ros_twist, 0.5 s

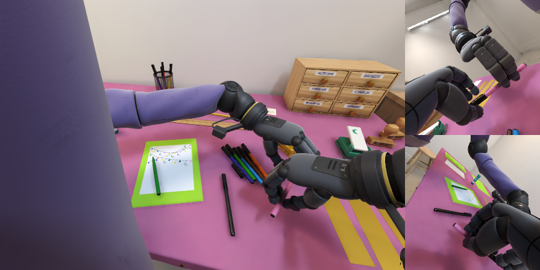R 412 137 804, -1 21 -98, -25 95 20, 3, tips 17 29 105, 26 48 107, 7 48 107. L 482 163 811, 15 -52 -84, -22 81 -54, 20, tips 16 -23 105, 26 -58 106, 7 -58 106. Camera 205 74 1068, 44 67 -60, 83 -55 0

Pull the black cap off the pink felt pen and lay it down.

right_twist: {linear: {x: 0.000, y: 0.000, z: 0.000}, angular: {x: 0.00, y: 0.00, z: 0.00}}
right_gripper: {position: 0.000}
right_thumb: {thumb_x: 0.000, thumb_y: 0.000, thumb_z: 0.000}
right_index: {index_x: 0.000, index_y: 0.000, index_z: 0.000}
right_middle: {middle_x: 0.000, middle_y: 0.000, middle_z: 0.000}
left_twist: {linear: {x: 0.003, y: -0.003, z: -0.005}, angular: {x: 0.63, y: 0.17, z: 0.03}}
left_gripper: {position: 0.020}
left_thumb: {thumb_x: 0.000, thumb_y: 0.000, thumb_z: 0.000}
left_index: {index_x: 0.000, index_y: 0.000, index_z: 0.000}
left_middle: {middle_x: 0.000, middle_y: 0.000, middle_z: 0.000}
